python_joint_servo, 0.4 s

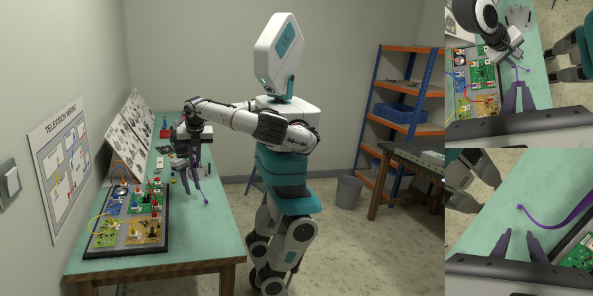R joints 86 11 -95 76 102 -83 -58, 441 10 900, -22 10 -97, 84 53 -14, 42. L joints 121 45 -108 103 122 -75 -36, 441 135 1086, 0 -30 -95, -100 -1 0, 13. Torso joints 387. Base. Camera 499 1168 1565, -15 -92 -37, -99 15 2
right.servo_j([1.501, 0.187, -1.664, 1.327, 1.778, -1.454, -1.009])
right.gripper.move(0.042)
left.servo_j([2.112, 0.789, -1.882, 1.805, 2.133, -1.317, -0.628])
left.gripper.move(0.013)
torso.move(0.387)
base.move(0.000, 0.000, 0.000)

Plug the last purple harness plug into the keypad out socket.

right.servo_j([1.396, 0.345, -1.546, 1.406, 1.934, -1.363, -1.046])
left.servo_j([2.113, 0.789, -1.881, 1.804, 2.134, -1.319, -0.628])
left.gripper.move(0.000)
